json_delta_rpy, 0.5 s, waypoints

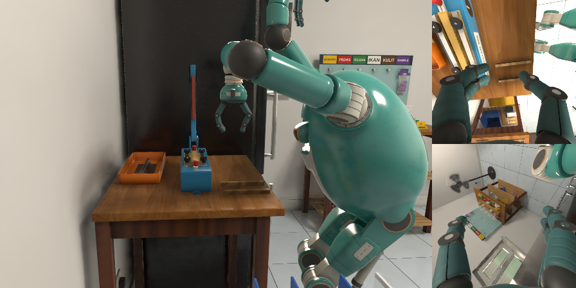R 119 -243 624, -49 -50 -71, 70 26 -66, 126, tips 0 -75 146, 12 74 147, -12 74 147. L 405 94 192, 0 0 -100, -100 -5 0, 50, tips 0 34 145, 12 -33 146, -12 -33 147. Base. Camera 307 1211 381, 13 -97 -21, -99 -14 1

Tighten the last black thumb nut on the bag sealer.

{"done": true}
